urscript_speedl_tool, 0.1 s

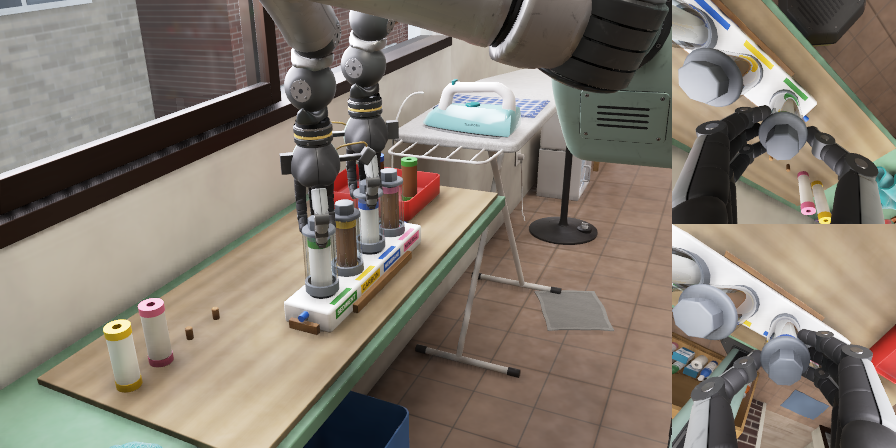R 35 437 1153, 0 100 0, -13 0 99, 47, tips 0 -32 144, 23 24 146, 0 33 147, -23 24 146. L -52 435 997, -1 100 1, 14 1 -99, 47, tips 0 32 144, 23 -23 145, 0 -33 147, -23 -24 146. Base. Camera 1424, -2 39 92, 100 6 0

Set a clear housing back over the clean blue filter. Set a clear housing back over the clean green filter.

speedl(in_tool([0.001, -0.003, 0.013, -0.02, -0.01, 0.26]), a=5) # right
rq_move(190) # right
set_thumb([0.000, 0.000, 0.000]) # right
set_index([0.000, 0.000, 0.000]) # right
set_middle([0.000, 0.000, 0.000]) # right
set_ring([0.000, 0.000, 0.000]) # right
speedl(in_tool([-0.003, -0.004, 0.014, -0.07, 0.02, 0.26]), a=5) # left
rq_move(190) # left
set_thumb([0.000, 0.000, 0.000]) # left
set_index([0.000, 0.000, 0.000]) # left
set_middle([0.000, 0.000, 0.000]) # left
set_ring([0.000, 0.000, 0.000]) # left
set_base([0.000, 0.000, 0.00])
